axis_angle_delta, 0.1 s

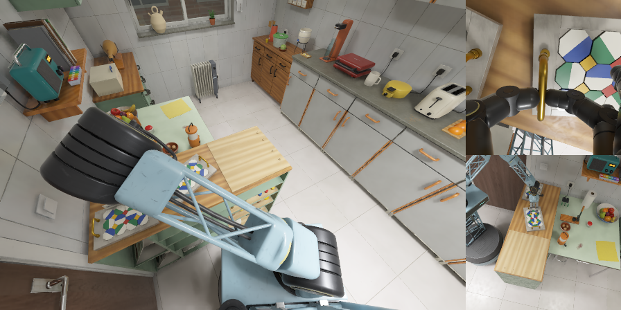R 463 541 93, -1 0 -100, 72 -69 0, 4, tips 0 -16 157, 30 95 176, 0 11 160, -30 95 176. Base. Camera 15 201 907, 62 -3 -79, -4 -100 0

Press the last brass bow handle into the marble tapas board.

position: 0.0 -0.1 -1.2; rotation: 0.84 -0.33 0.43 0.3; gripper: 0.0; thumb: 0.0 0.8 -0.4; index: 0.0 0.0 0.0; middle: 0.0 -1.2 -0.7; ring: 0.0 0.0 0.0
base: 0.0 0.0 0.0
